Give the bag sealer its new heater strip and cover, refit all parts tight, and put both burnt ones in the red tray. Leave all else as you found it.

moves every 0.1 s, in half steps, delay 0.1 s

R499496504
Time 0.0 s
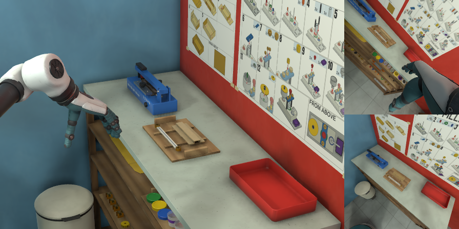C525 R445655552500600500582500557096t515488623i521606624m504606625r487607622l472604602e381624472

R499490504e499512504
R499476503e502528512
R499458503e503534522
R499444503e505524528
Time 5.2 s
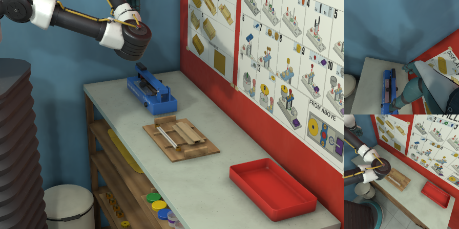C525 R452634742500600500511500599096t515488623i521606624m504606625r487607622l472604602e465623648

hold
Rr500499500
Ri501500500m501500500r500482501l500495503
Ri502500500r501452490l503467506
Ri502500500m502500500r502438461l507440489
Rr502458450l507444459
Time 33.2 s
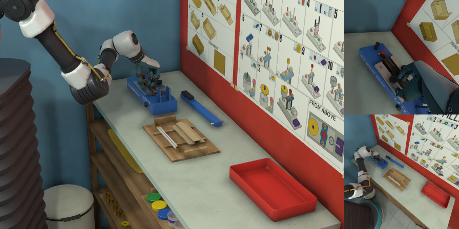C525 R471698746500600501573500568024t514527624i524566625m506567625r490540566l479539560e430662652

R451496516
R452496533
R462498546
R480498549i499492499
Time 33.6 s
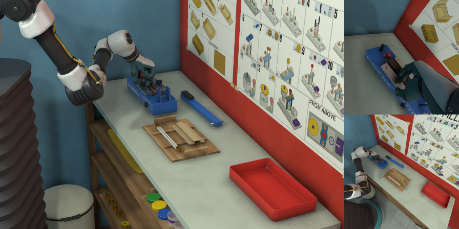C525 R465697749500600501573499568029t515527624i524571626m506571626r490540566l479539560e422665658

R506500532m501494499
R531498511i500499500
R547498483i500501500m500499500
R546496462500500500500
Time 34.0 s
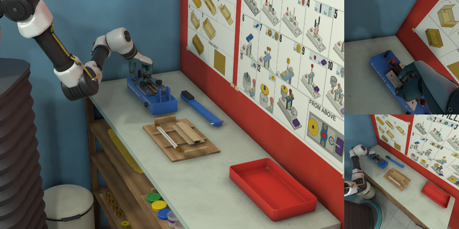C525 R466698755500600500573500568024t515527624i524565625m507566625r490540566l479539560e424663662

R532494450
R515496449t491506499
R488496468t494508499
R465498488t499502500
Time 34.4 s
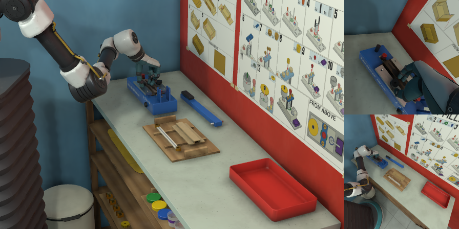C525 R472698747500600500573500568025t515526624i523567625m506566625r490540566l479539560e430662653

R451496516t501500500
R453496536
R461496548t501499500
R479498547i500493499
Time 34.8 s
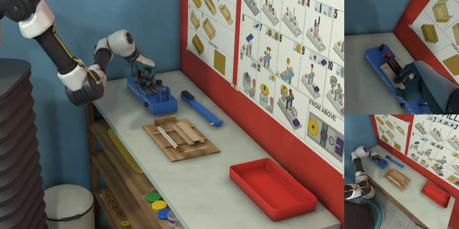C525 R465697750500600500573499568028t515527624i524570626m506570626r490540566l479539560e422664658

R505498528
R528498508i500499500
R544496481i500501500
R545496462
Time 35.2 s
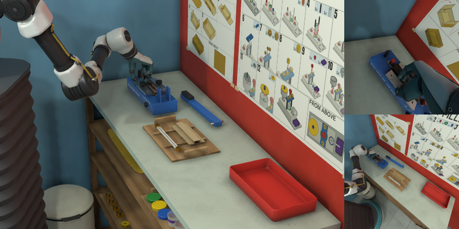C525 R466698755500600500573500568024t515527624i523566625m506567625r490540566l479539560e424663662

R533496452
R516496451t492506499
R488496470t495507499
R466496492t499502500
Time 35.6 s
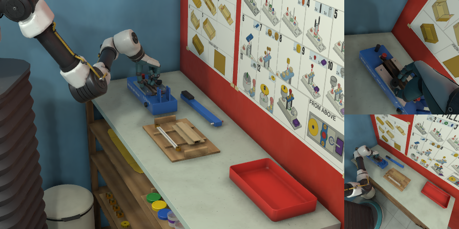C525 R472698747500600500573500568025t514526624i524567625m506567625r490540566l479539560e430662653

R451498518t501500500
R453496536
R461498548i501495499
R479498545i500493499
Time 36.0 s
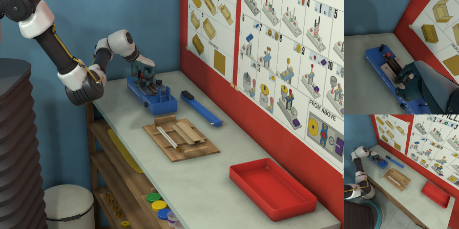C525 R465697750500600500573500568028t515527624i524570626m506570626r490540566l479539560e422664658

R505498528i500498500
R529496505
R544496481i500501500
R543496463
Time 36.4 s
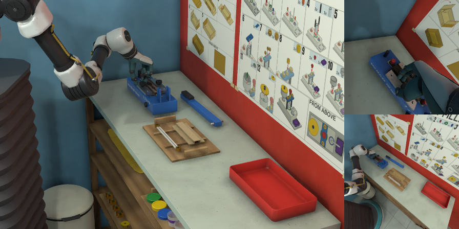C525 R466697755500600500573500568024t515527624i524566625m506567625r490540566l479539560e424663662

R531496452
R516496453t494506499
R489498472
R466496492t500501500
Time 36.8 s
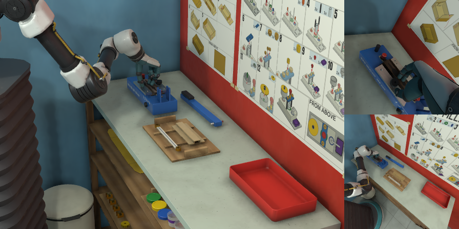C525 R472697747500600500573500568025t514526624i524567625m506567625r490540566l479539560e430662653

R451496518
R453496536
R464498545i500494499
R480500542i499494499
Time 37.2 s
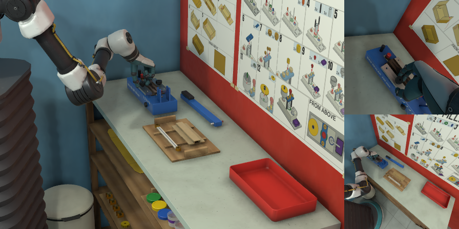C525 R465697750500600501573499568028t515527624i524569626m506571626r490540566l479539560e422664659

R506500525i500498500
R529496505i500501500
R544496481i500501500
R543496463
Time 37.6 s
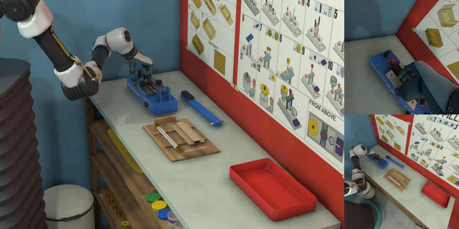C525 R466697755500600500573500568025t515527625i524566625m506567625r490540566l479539560e424663661

R531496452
R517496455t497507499
R495498478
R480496504t500501500
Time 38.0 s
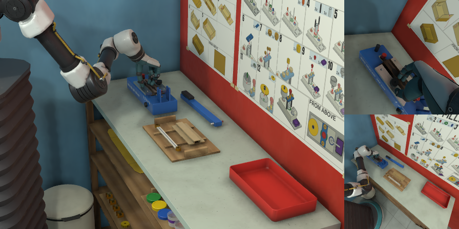C525 R472697747500600500573500568025t515527625i524567625m506567625r490540566l479539560e430662653

R473496521
R475496525
R482498516
R492498507
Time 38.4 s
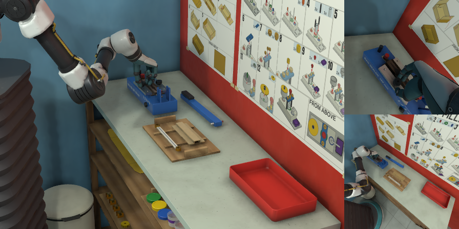C525 R468697750500600500573500568024t515527625i524567625m506567625r490540566l479539560e425663657

hold
hold
hold
hold
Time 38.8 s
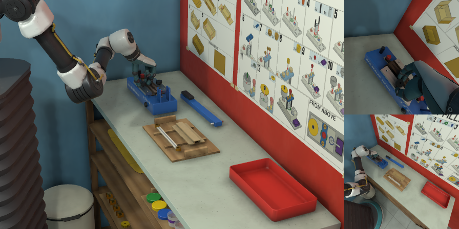C525 R467698750500600500573500568024t515527625i524567625m506567625r490540566l479539560e425663658

hold
Rt500506500i500496500m500495500
hold
Rt500501500i500496500m500495500
Rm500500499
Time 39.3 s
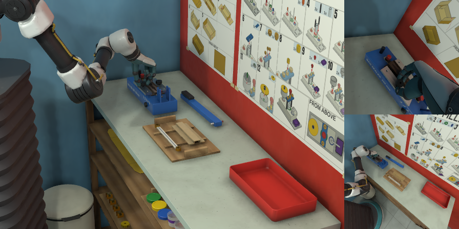C525 R467697750500600500573500568019t515529625i524564625m506563626r490540566l479539560e425663658

Rt501507498m500497499l500500499
Rt501513497i499498499m500496498r500500497l500500497
Rl501500497
Rt501510498r500500497
